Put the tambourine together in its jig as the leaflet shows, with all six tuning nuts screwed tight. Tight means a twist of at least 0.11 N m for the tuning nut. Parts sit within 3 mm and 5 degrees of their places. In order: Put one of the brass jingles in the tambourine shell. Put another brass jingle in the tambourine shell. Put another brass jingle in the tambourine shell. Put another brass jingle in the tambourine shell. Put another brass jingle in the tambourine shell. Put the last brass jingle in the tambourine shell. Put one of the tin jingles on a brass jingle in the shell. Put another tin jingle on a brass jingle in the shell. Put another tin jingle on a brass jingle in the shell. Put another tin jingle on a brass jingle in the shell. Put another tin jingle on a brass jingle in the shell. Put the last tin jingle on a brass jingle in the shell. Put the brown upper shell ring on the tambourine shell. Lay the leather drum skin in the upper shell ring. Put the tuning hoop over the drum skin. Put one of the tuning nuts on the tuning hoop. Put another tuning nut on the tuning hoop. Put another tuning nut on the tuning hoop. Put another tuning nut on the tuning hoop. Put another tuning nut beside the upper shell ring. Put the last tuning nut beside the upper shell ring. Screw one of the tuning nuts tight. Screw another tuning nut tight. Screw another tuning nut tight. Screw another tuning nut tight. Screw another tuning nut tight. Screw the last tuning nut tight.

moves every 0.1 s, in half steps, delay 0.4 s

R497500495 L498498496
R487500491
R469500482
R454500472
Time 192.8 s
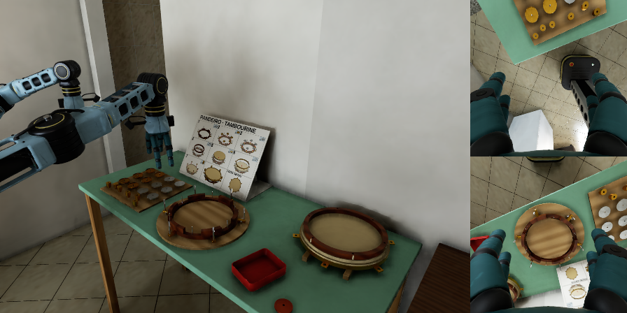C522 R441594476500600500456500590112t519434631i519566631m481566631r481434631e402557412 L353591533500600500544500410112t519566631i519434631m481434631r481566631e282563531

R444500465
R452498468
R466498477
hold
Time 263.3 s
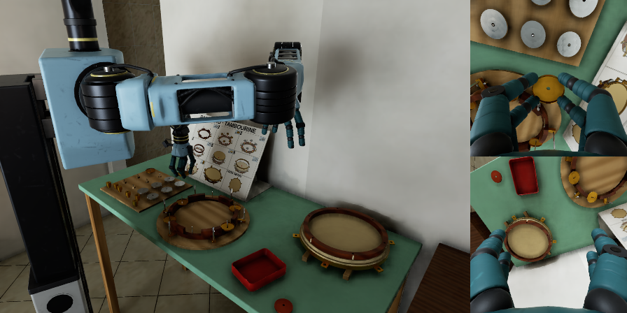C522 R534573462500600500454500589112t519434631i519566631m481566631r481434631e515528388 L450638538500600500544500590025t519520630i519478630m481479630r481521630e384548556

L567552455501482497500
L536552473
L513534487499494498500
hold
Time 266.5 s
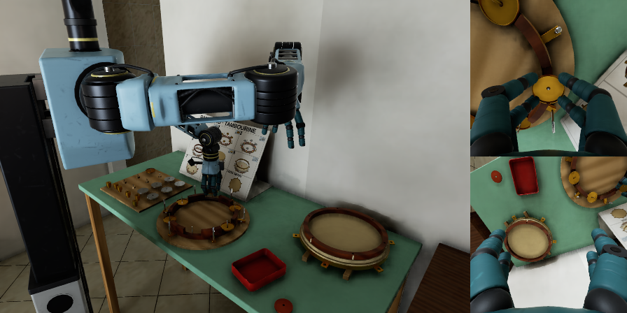C522 R534573462500600500454500589112t519434631i519566631m481566631r481434631e515528388 L478649521500600500521500598026t519520631i519478630m481479630r481521630e412564547

L499514498i502510497m502509497r502491497
L499514498i502510497m502509497r502490497
L499514498i502510497m502509497r502490497
L499514498i502510497m502509497r502491497
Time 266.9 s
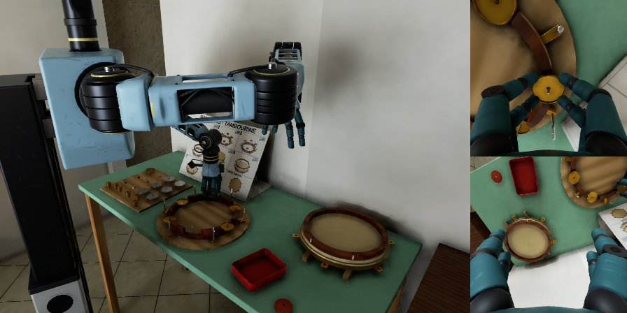C522 R534573462500600500454500589112t519434631i519566631m481566631r481434631e515528388 L477652521500600500521500598026t519520631i519478630m481479631r481521631e412565546

L497512499i502510497m502509497r502491497
L497506499i502510497m502509497r502491497
Li502510497m502509497r502491497
Li502510497m502509497r502491497
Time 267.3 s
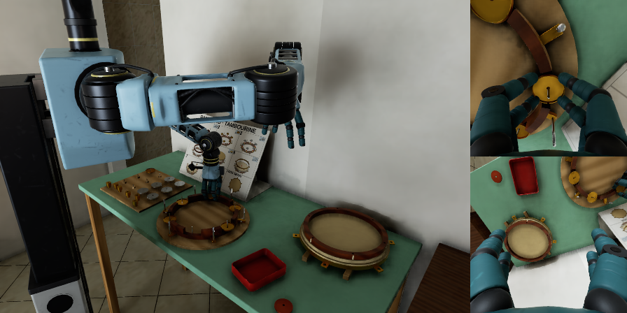C522 R534573462500600500454500589112t519434631i519566631m481566631r481434631e515528388 L478654521500600500521500598026t519520631i519478630m481479630r481521631e413566545

Li502510497m502509497r502491497
Li502510497m502509498r502491497
Lt499494498i502509497m502508498r502492498
Lt500497499i501504499m501504499r501496499
Lt500501500i500499500m500499500r500501500
Lt500503500i500498500m500497500r500503500
Lt500505500i500496500m500496500r500505500
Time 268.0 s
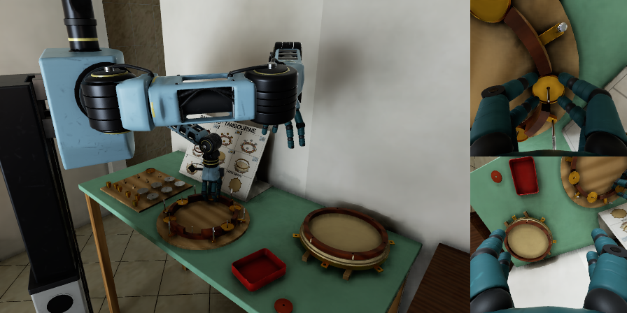C522 R534573462500600500454500589112t519434631i519566631m481566631r481434631e515528388 L478655521500600500521500598026t519520631i519478630m481479630r481521630e413566545

Lt500507500i500494500m500494500r500506500
Lt500506500i500494500m500494500r500506500
Lt500503500i500498500m500497500r500503500
L499498498r500501500
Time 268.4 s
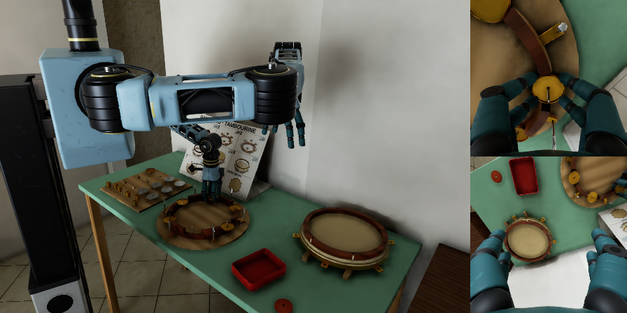C522 R534573462500600500454500589112t519434631i519566631m481566631r481434631e515528388 L478655521500600500521500598029t519522631i519476631m481477631r481523631e413566545

L499472498e503482510
L497436499
L484408513
L463398528
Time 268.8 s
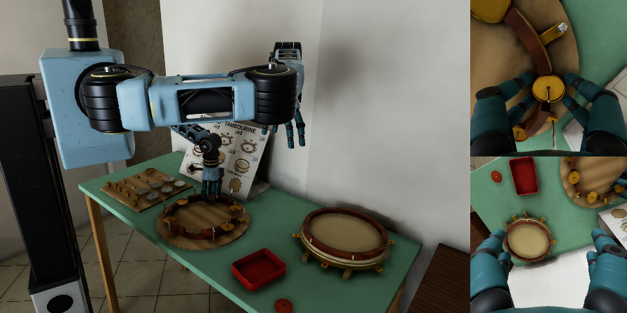C522 R534573462500600500454500589112t519434631i519566631m481566631r481434631e515528388 L478655521500600500521500598041t519528631i519471631m481472631r481528631e413566545

L433418554
L408448575
L391476591
L383490597
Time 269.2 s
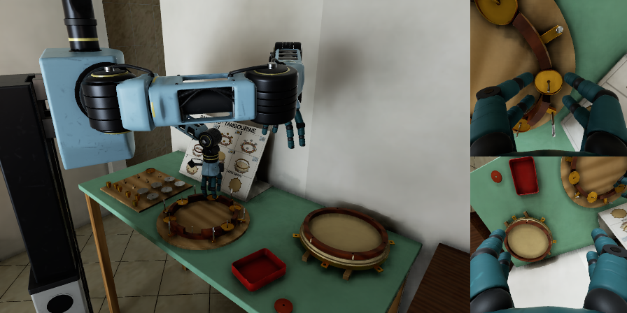C522 R534573462500600500454500589112t519434631i519566631m481566631r481434631e515528388 L477648521500600500521500598040t519528631i519472631m481472631r481529631e412563548

L380496599
L381498598
L381498598
L381498598
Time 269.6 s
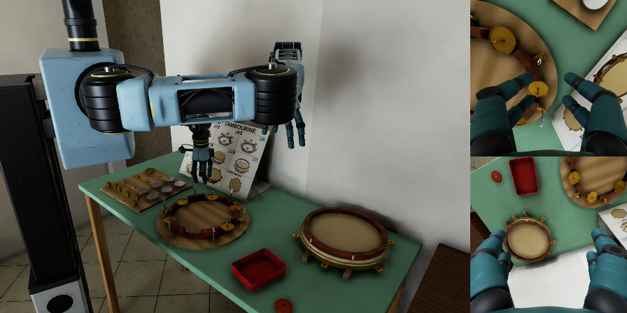C522 R534573462500600500454500589112t519434631i519566631m481566631r481434631e515528388 L466638531501600500521500598040t519528631i519472631m481472631r481529631e398555554

L380498599
L380498599
L380498599
L380498599
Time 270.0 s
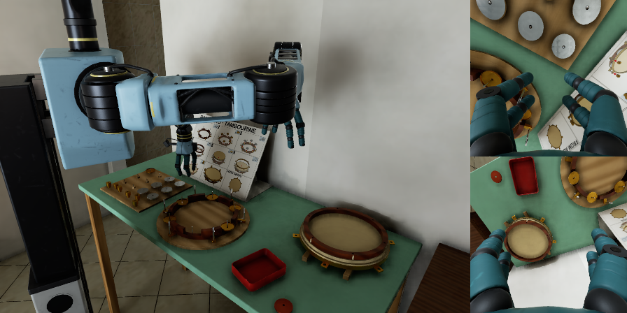C522 R534573462500600500454500589112t519434631i519566631m481566631r481434631e515528388 L448638546500600500521500598040t519528631i519472631m481472631r481529631e381547556

L380498599
L381498598
L383504597
L385512596
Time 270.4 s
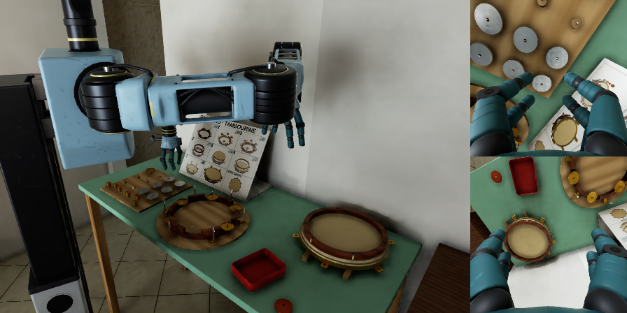C522 R534573462500600500454500589112t519434631i519566631m481566631r481434631e515528388 L430638562500600500521500598040t519528631i519472631m481472631r481529631e368538554

L406540576
L437570552
L466572526
L485550510
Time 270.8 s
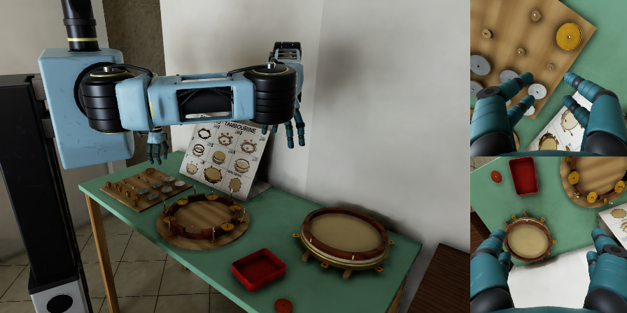C522 R534573462500600500454500589112t519434631i519566631m481566631r481434631e515528388 L412638577500600499521501598040t519528631i519472631m481472631r481529631e361532551

hold
hold
hold
hold
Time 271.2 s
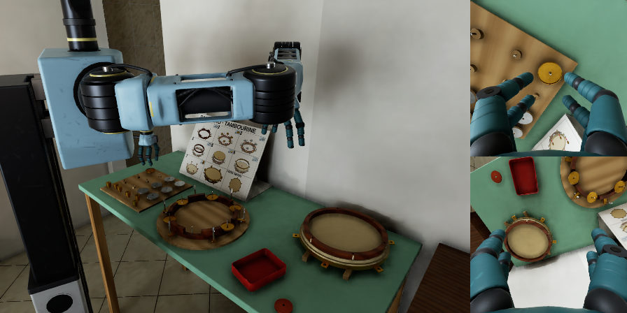C522 R534573462500600500454500589112t519434631i519566631m481566631r481434631e515528388 L399648588500600499521501598040t519528631i519472631m481472631r481528631e364536552

hold
hold
L501498497
L502498495
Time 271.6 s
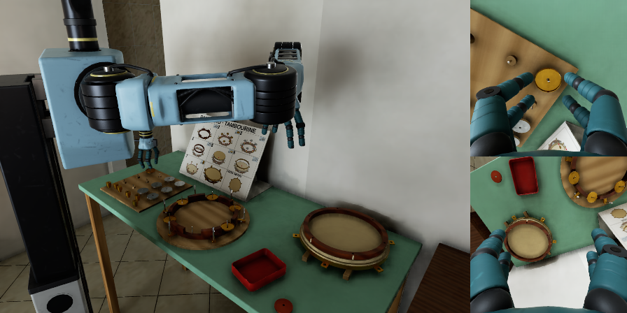C522 R534573462500600500454500589112t519434631i519566631m481566631r481434631e515528388 L399649588500600500521500598040t519528631i519472631m481472631r481528631e364536552

hold
hold
hold
L499514498
